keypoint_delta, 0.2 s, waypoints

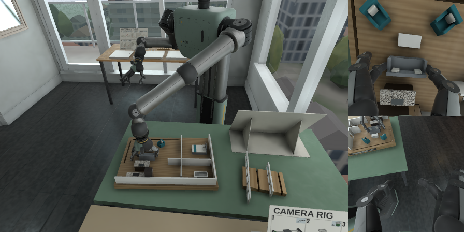R -293 648 1284, -16 70 -69, -98 0 22, 56, tips 0 -37 145, 23 98 133, 0 36 147, -23 100 132. L -171 811 754, 1 98 21, 100 -1 -3, 78, tips 0 51 145, 23 -80 145, 0 -45 147, -23 -78 145. Base. Camera 868, -2 59 81, 100 3 0

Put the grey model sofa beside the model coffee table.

R500500500504500499495500501t500499500i500504496m500501500r500505496 L500503499486501503514500502t500481499i500500500m500528496r500500500 B500500500
